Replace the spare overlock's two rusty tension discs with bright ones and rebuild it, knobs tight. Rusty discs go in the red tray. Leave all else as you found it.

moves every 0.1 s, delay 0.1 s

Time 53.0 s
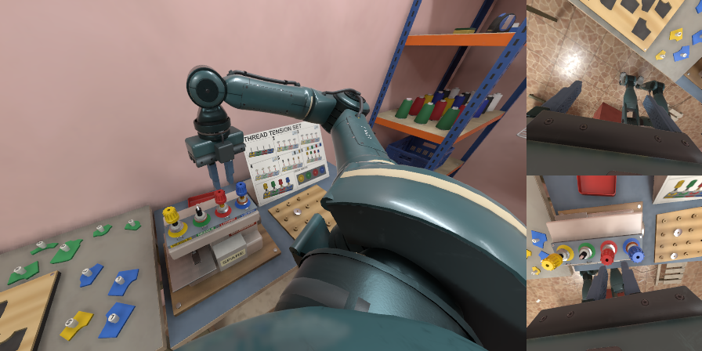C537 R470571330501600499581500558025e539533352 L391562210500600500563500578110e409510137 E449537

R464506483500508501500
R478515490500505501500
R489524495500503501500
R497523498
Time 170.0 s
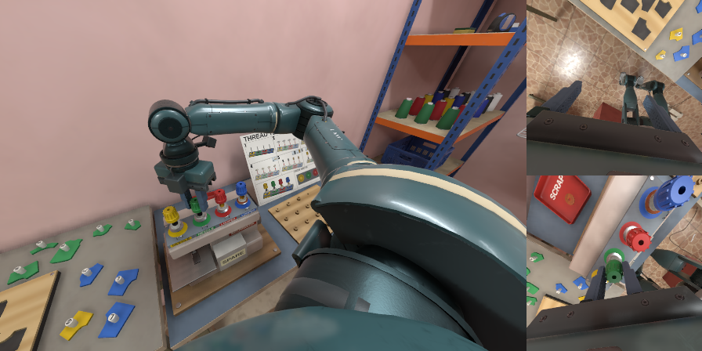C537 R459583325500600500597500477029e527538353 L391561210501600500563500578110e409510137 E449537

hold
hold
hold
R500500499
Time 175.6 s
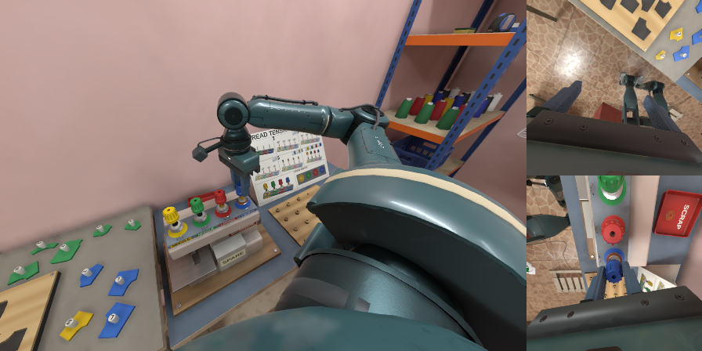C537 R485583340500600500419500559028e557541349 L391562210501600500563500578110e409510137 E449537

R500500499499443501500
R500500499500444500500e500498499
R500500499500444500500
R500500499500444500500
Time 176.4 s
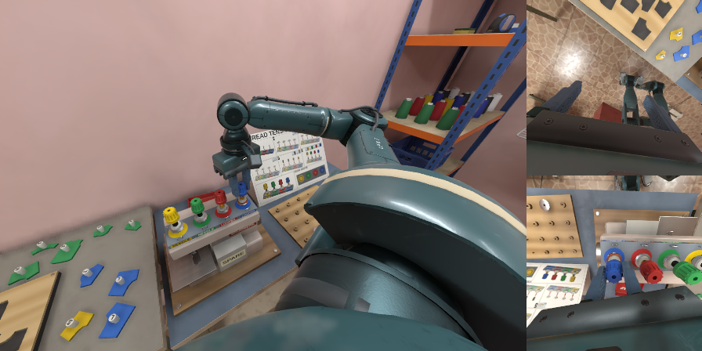C537 R485583340500600500445500416028e557542349 L391562210501600500563500578110e409511137 E449537

R500500499500448501500e502498499 Le501500500
R501500499499467500500
R501500499499487500500
hold
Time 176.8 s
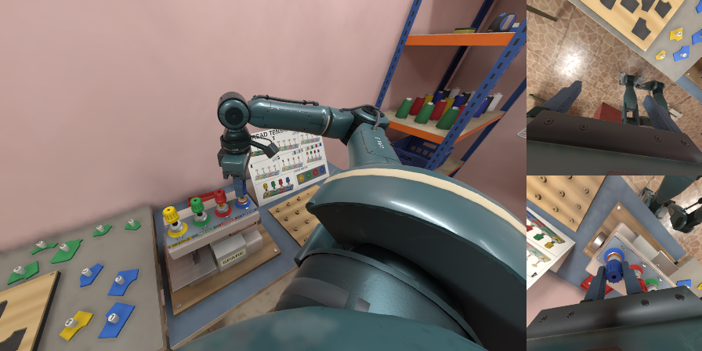C537 R485583340499600500493500400028e558542348 L391561210501600500563500578110e409510137 E449537

hold
R501500499499501500510
R501500499499501500509
R500500500
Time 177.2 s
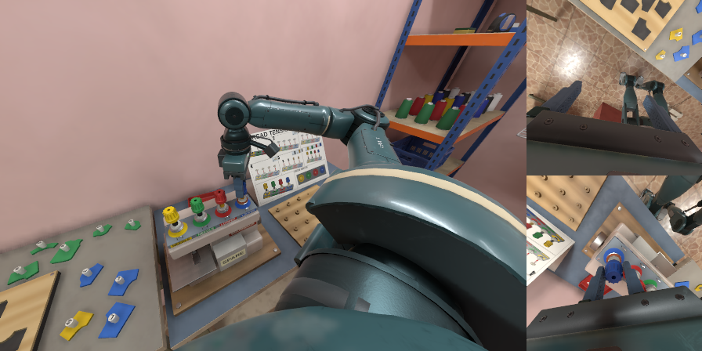C537 R485583340499600500493500400037e558542348 L391561210501600500563500578110e409510137 E449537

R499500501500500500500
R500500501500504500500
R500500500500523500500
R500500500500544500500
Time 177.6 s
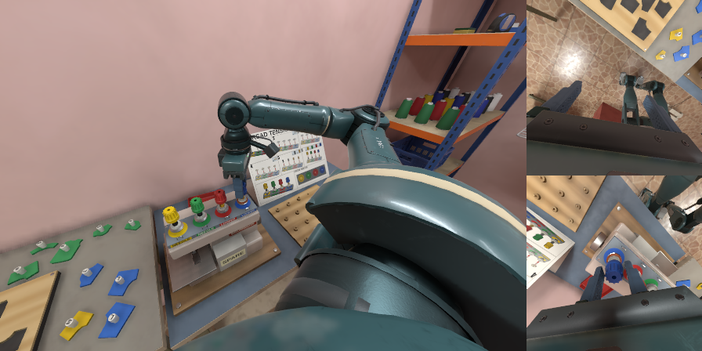C537 R485583340499600500487500401037e558542348 L391561210501600500563500578110e409510137 E449537

R500500500500554499500
R500500500500556499500
R500500500500556500500e500498499
R500500500500557500500
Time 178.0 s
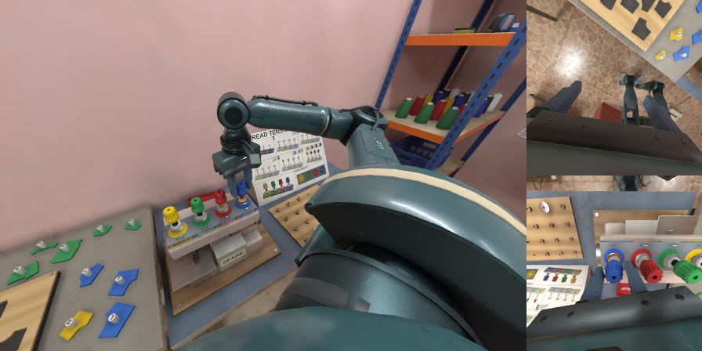C537 R485583340500600500416500446037e558542349 L391561210501600500563500578110e409510137 E449537

R500500500500557500500
R500500500500556500500
R500500500500556499500
R500500500500557499500e501497499
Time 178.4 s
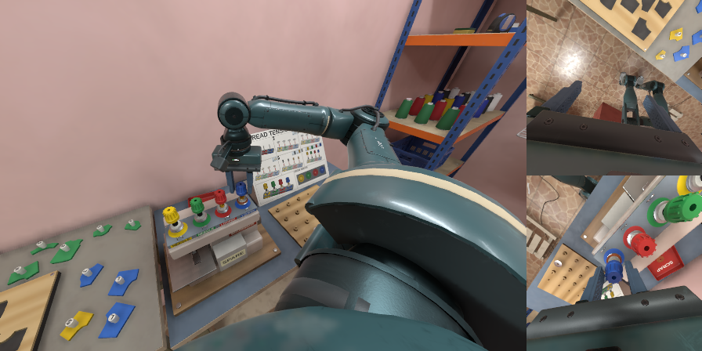C537 R485583340499600500401500515037e558542349 L391562210501600500563500578110e409510137 E449537

R500500500500557500500
R500499500500557500500
R500500499500556500500
R500500500500557500500
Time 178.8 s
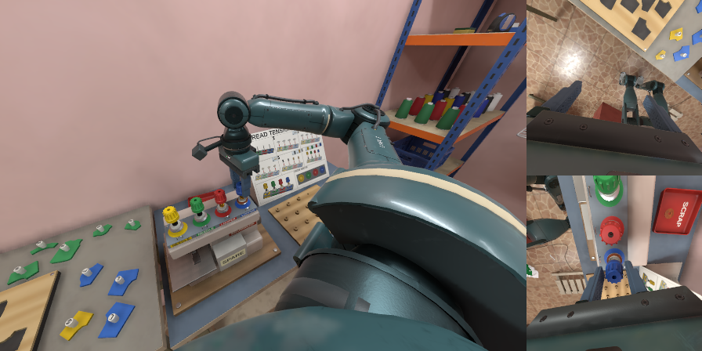C537 R485583340500600500453500588037e558541349 L391561210501600500563500578110e409510137 E449537

R500500500500556500500
R500500500499557500500e501498499
R500500500499557500500
R500500500500557499500
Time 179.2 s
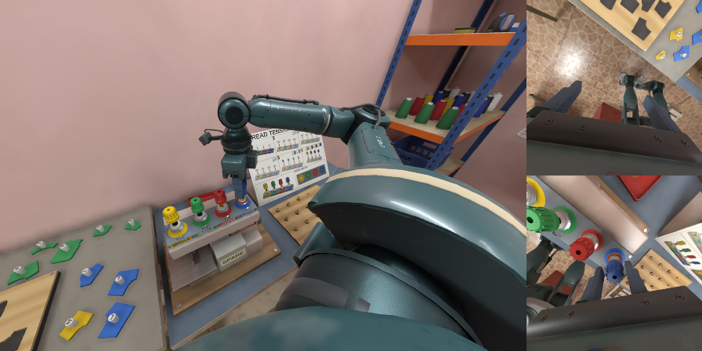C537 R485583340499600499533501594037e558541348 L391561210501600500563500578110e409510137 E449537

R500500500500557499500
R500500500500556500500
R500500500500556500500e502497499
R500500500500556500500
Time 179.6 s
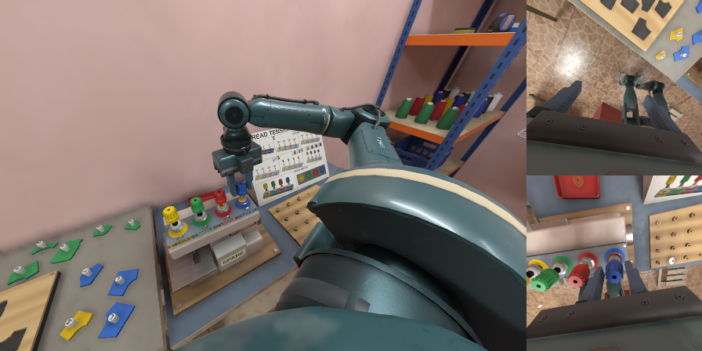C537 R485583340499600499592501540037e558541348 L391561210500600500563500578110e409510137 E449537

R500500500500557500500
R500501500500557500500
R500500500500556500500
R500500500500556500500
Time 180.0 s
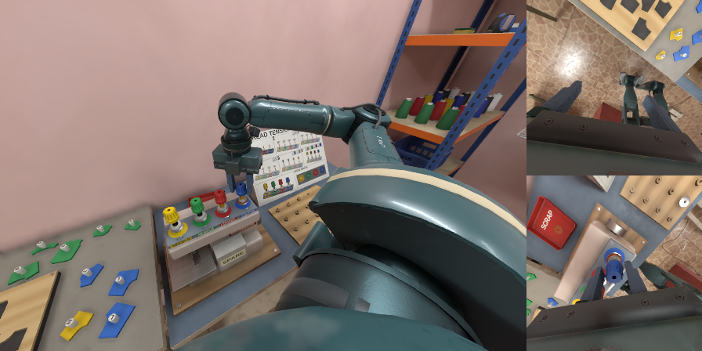C537 R485583340499600500592501460037e558541348 L391562210501600500563500578110e409510137 E449537

R500500500500556500500e501497499
R500500500500553500500
R500499500500534500500
hold
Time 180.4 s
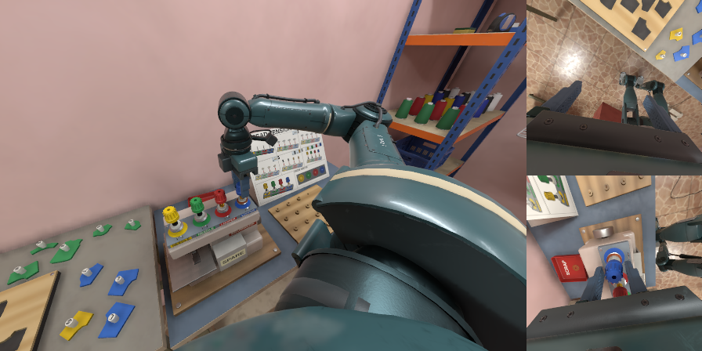C537 R485583340499600500545501411037e558540348 L391561210501600500563500578110e409510137 E449537

hold
hold
R500500500500500500462
hold
hold
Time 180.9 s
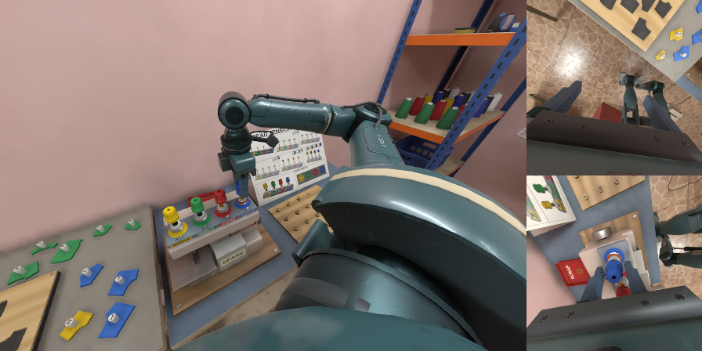C537 R485583340499600500543501410029e558540348 L391561210501600500563500578110e409510137 E449537

hold
R500500500500488500500
R500500500500466500500
R500500500500449500500
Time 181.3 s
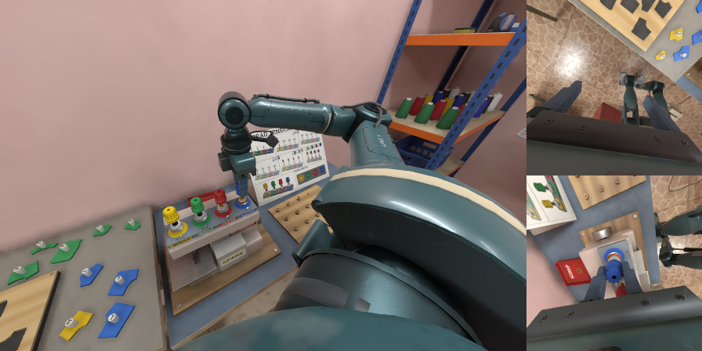C537 R485583340499600500554501416028e558540348 L391561210501600500563500578110e409510137 E449537

R500500500500444500500
R500500500500444500500
R500500500500443500500e499499500
R500500500500443500500
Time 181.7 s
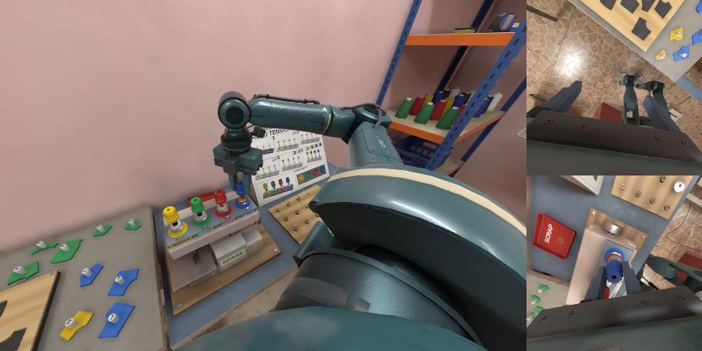C537 R485583340499600500598501481028e558541348 L391561210501600500563500578110e409510137 E449537

R500500500500443500500
R500500500500443500500
R500500500500444500500
R500500500500443500500e500498499
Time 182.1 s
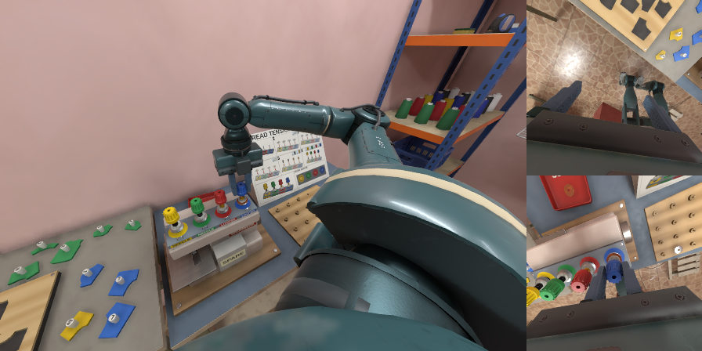C537 R485583340499600499586501551028e558541348 L391562210500600500563500578110e409510137 E449537

R500500500500443500500
R500500500500443500500
R500500500500443500500
R500500499500443500500
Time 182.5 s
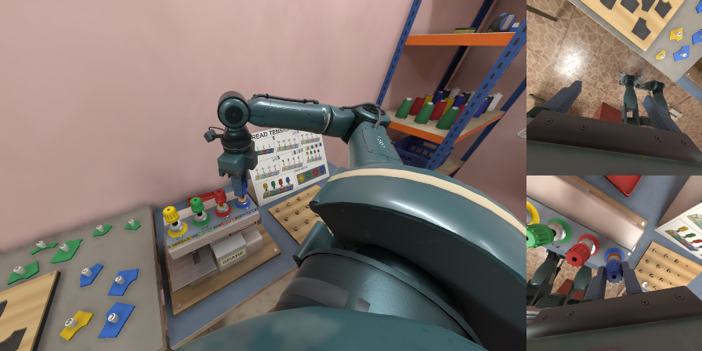C537 R485583340500600499522501598028e558541348 L391561210501600500563500578110e409510137 E449537

R500500499499443500500
R500500499499443500500e500499500
R500500499499443501500
R500500499499443500500
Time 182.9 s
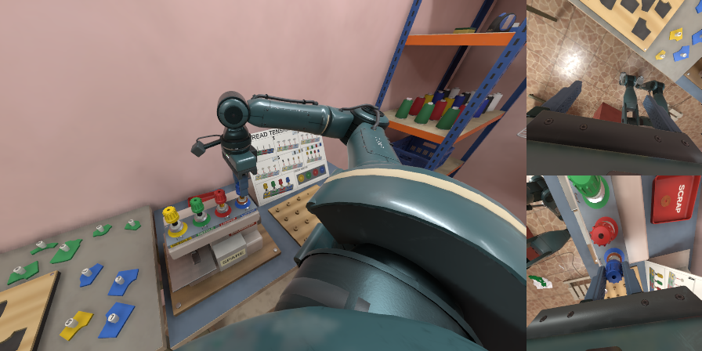C537 R485583340500600500435500576028e558541348 L391562210500600500563500578110e409510137 E449537

R500500499500444500500
R500500499500444500500
R500500499500443500500e500499499
R500500499500443500500
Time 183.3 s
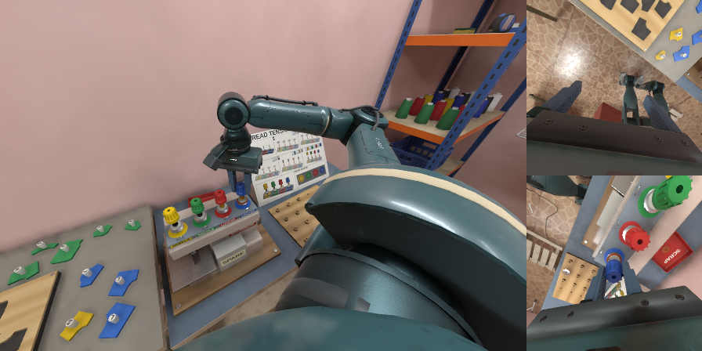C537 R485583340500600500401500514028e557542349 L391562210501600500563500578110e409510137 E449537

R500500499500443500500
R500500499500443500500
R500500499499443500500
R500500499499443500500e501499499
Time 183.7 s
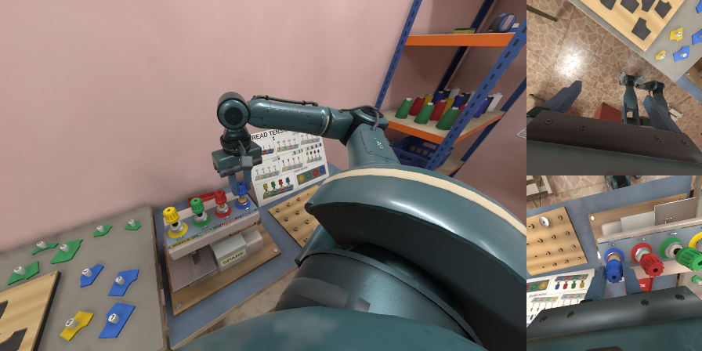C537 R485583340500600500429500429028e557542349 L391562210501600500563500578110e409510137 E449537

R500500499500443500500
R500500499500456501500
R500500499499477500500
hold
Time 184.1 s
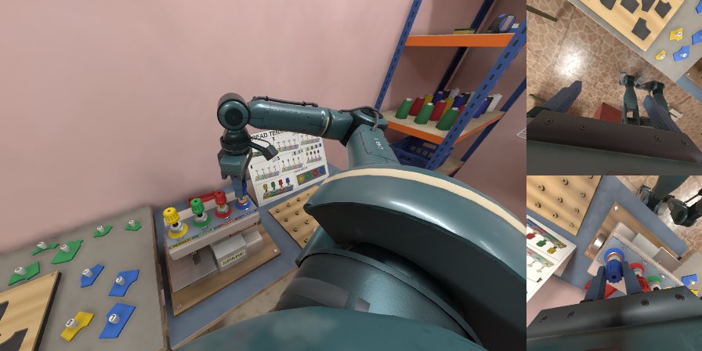C537 R485583340499600500491500400028e557543349 L391562210500600500563500578110e409510137 E449537

hold
hold
R500500500500501500510
R500500500500500500509
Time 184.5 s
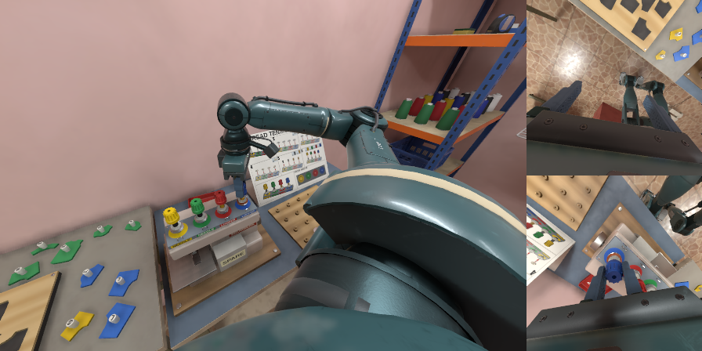C537 R485583340500600500493500400032e557543349 L391562210501600500563500578110e409510137 E449537

hold
hold
R500500500499513500500
R500500500499535500500
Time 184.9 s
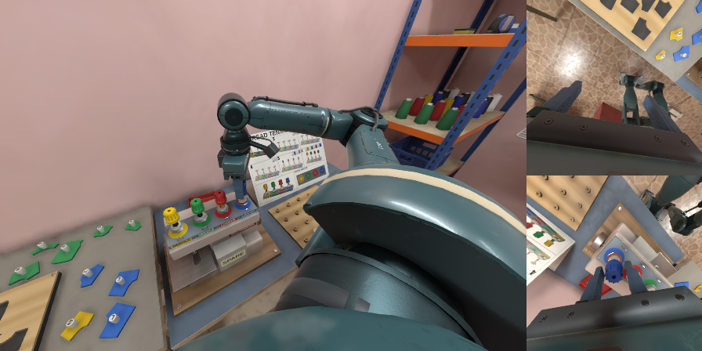C537 R485583340500600500487500401037e557543349 L391562210501600500563500578110e409510137 E449537

R500500500500550500500
R501500500501556500500e501497500 Le501500500
R501500500500557500500
R500500500500556500500
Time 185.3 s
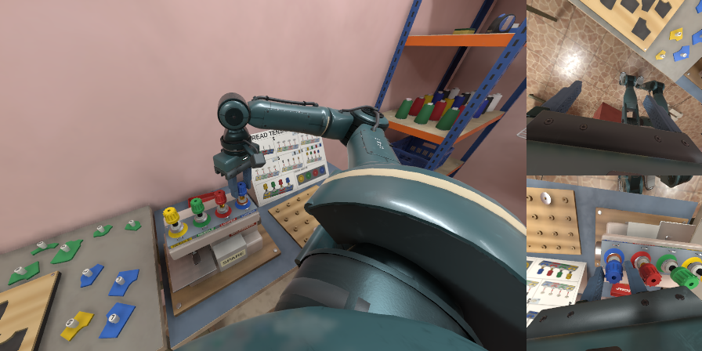C537 R485583340499600500422500438037e558542348 L391562210501600500563500578110e409510137 E449537

R499500500500556499500
R500500500500557499500
R500500500500557500500
R500500500500556500500e501497499
